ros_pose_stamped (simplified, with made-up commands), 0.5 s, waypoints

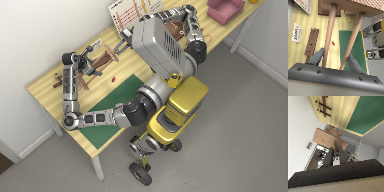R 371 4 325, 22 80 -57, -84 -14 -52, 17. L 424 110 227, -16 -55 -82, -97 26 1, 72. Base. Camera -266 623 1557, 26 -38 -89, -74 -67 6
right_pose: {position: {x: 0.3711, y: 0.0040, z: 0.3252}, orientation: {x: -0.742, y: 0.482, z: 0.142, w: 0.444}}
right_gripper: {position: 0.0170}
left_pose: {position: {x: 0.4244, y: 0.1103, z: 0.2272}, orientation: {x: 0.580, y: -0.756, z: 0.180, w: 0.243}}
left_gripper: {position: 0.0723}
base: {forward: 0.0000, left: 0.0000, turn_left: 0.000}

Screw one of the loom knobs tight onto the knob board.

right_pose: {position: {x: 0.3708, y: 0.0038, z: 0.3246}, orientation: {x: -0.649, y: 0.602, z: 0.215, w: 0.413}}
right_gripper: {position: 0.0075}
left_pose: {position: {x: 0.4243, y: 0.1099, z: 0.2278}, orientation: {x: 0.581, y: -0.755, z: 0.184, w: 0.241}}
left_gripper: {position: 0.0644}
base: {forward: -0.0001, left: -0.0001, turn_left: 0.000}
